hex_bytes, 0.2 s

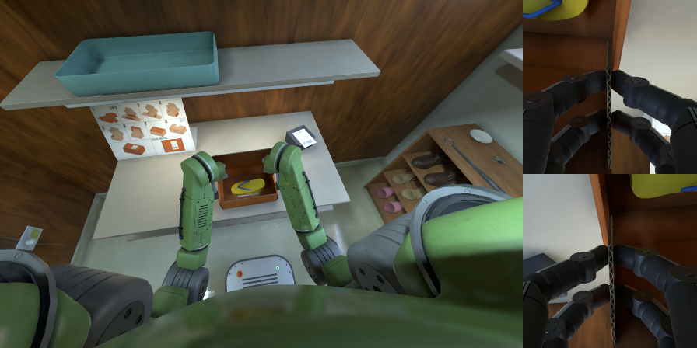R 48 596 396, -6 87 49, -100 -2 -9, 0, tips 18 -5 145, 18 8 146, -18 9 146, -18 -5 146. L -179 594 358, -9 87 48, -98 2 -22, 0, tips 19 5 146, 18 -8 146, -18 -6 146, -18 7 145. Base. Camera 779, 0 86 51, 100 0 0

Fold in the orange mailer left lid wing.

8EA7E882F7ED61D807FEF8008008008008008008008008008008008008E381983181B6237E8FFF800800800800800800800800800800800800800800800
